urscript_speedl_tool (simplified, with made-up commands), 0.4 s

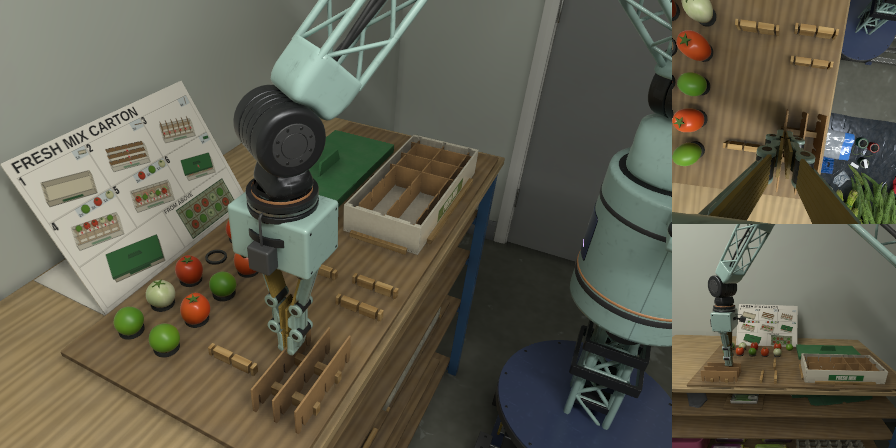R -64 615 577, 0 100 0, 87 0 -48, 2. Base. Camera 695, 0 58 82, 100 -1 0

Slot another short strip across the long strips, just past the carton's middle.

speedl(in_tool([0.008, -0.001, -0.097, 0.00, 0.00, 0.00]), a=5)
rq_move(255)
set_base([0.000, 0.000, 0.000])
